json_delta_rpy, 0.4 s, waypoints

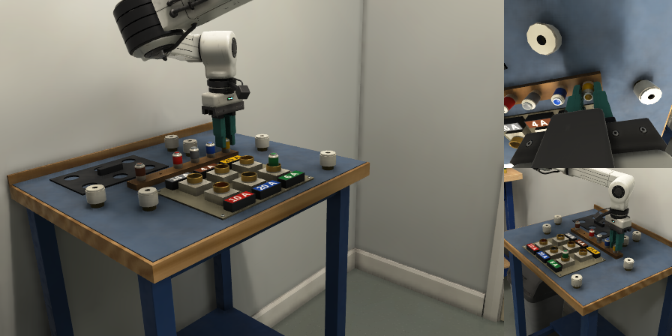R 641 -310 43, -1 0 -100, -53 -85 0, 20. Base. Camera 334 826 373, 20 -93 -32, -98 -20 -3

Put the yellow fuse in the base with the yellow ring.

{"arm": {"position": {"x": -2.1, "y": 2.1, "z": 25.3}, "rotation": {"roll": -0.4, "pitch": -0.3, "yaw": 0.0}, "grip": 0.14}, "base": {"forward": 0.1, "left": 0.2, "turn_left": 0.0}}
